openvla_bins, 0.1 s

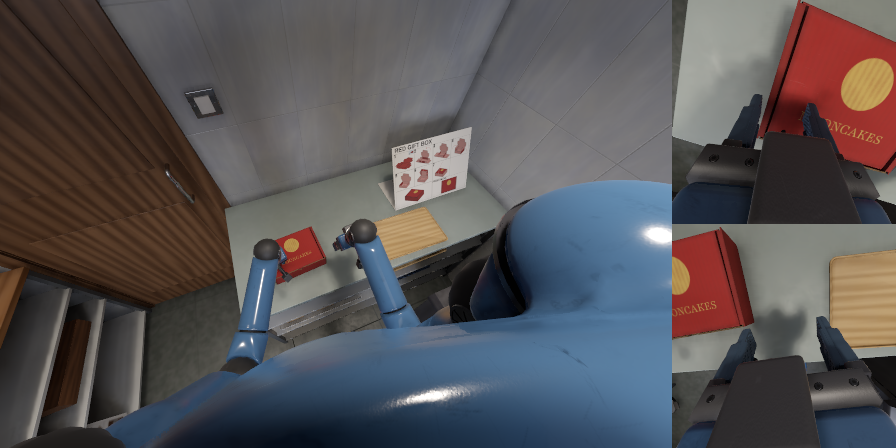R 39 69 841, -16 21 96, 91 -35 23, 80. L -239 159 872, -16 35 92, 83 -45 31, 54. Base. Camera 897, 0 -54 -84

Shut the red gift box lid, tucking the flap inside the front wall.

128 128 128 128 128 128 216 128 123 121 128 128 128 150 128 128 128
